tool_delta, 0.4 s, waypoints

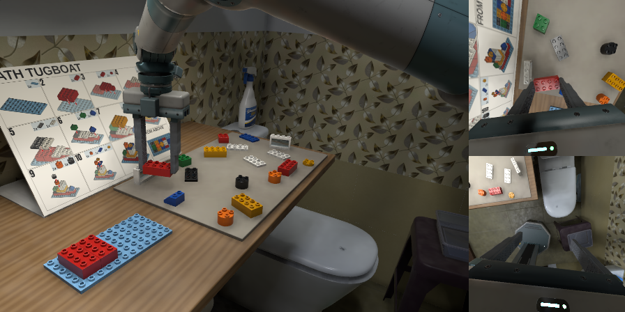R 471 63 955, 0 100 0, 73 0 68, 128. L -153 318 710, 0 100 0, 98 0 -19, 62. Camera 385, 2 38 93, 100 -5 0

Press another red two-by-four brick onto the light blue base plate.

R500499500500500500500 L342502492500500533490
